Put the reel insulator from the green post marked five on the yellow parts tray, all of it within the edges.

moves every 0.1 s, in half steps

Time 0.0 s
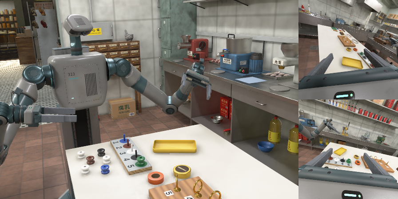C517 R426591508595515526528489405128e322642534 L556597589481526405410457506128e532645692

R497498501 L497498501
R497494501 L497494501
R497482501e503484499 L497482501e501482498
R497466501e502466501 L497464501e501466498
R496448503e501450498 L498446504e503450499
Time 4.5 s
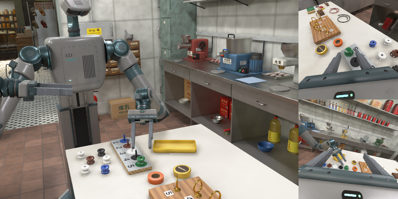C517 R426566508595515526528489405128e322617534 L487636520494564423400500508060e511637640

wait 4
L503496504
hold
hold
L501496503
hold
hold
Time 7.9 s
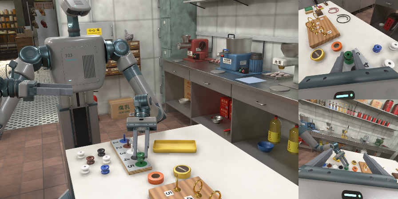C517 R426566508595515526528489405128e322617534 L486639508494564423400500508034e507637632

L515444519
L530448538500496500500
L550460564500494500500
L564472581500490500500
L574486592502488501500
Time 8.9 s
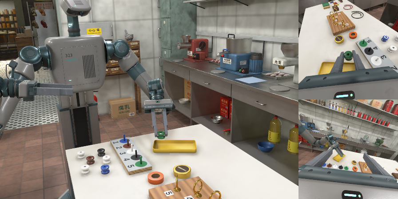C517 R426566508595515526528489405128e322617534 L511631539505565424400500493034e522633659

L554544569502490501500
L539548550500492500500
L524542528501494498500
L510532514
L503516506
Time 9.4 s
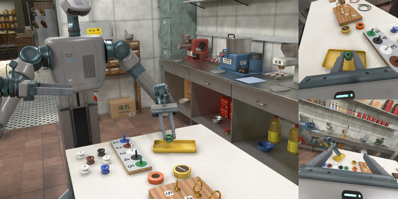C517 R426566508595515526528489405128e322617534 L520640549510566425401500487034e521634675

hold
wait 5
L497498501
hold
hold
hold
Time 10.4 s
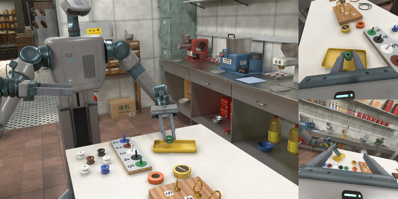C517 R426566508595515526528489405128e322617534 L519641549510566425401500487034e520634675

L499504502
L499512502
L499522502
L499526502
L499526502
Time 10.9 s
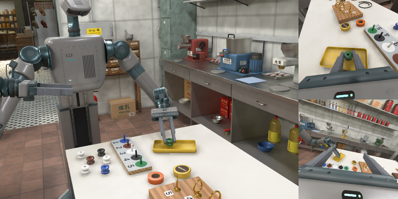C517 R426566508595515526528489405128e322617534 L520646549510566425401500487034e519635676

L499522502
L499516502
L499510502
L499504502
hold
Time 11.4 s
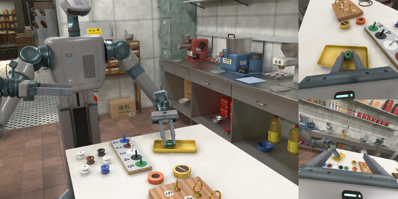C517 R426566508595515526528489405128e322617534 L519649549510566425401500487034e517636678

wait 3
L501500503
hold
hold
L499500502500500500518
hold
L499500502
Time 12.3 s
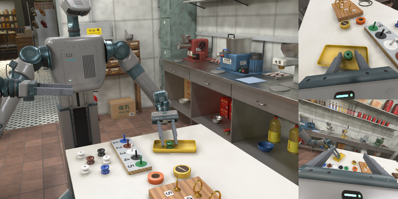C517 R426566508595515526528489405128e322617534 L520649549510566425401500487052e517636678

hold
L498494504
L499484506
L499468511
L498446517
L495426527500500500540
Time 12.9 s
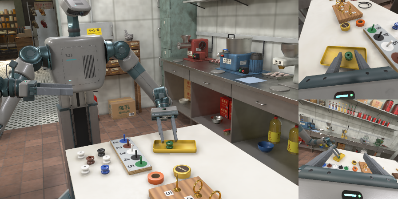C517 R426566508595515526528489405128e322617534 L519644551510566425401500487052e519634678

L495412536500500500540
L494414542500500500540
L494424542500500500540
L495442536500502500535
L496458525
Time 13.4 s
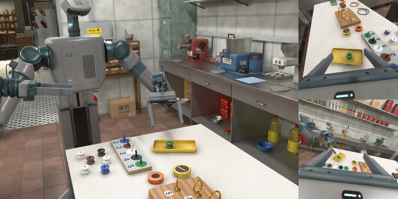C517 R426566508595515526528489405128e322617534 L518627559510565425401500487128e526628679

L497476514
hold
hold
L499498502
hold
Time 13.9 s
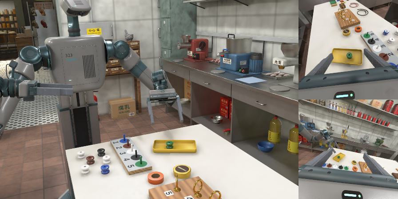C517 R426566508595515526528489405128e322617534 L518624560509566425401500488128e528627679

hold
hold
hold
hold
hold
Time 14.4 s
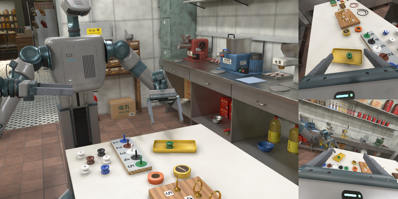C517 R426566508595515526528489405128e322617534 L518624560509566425401500488128e528627679

done
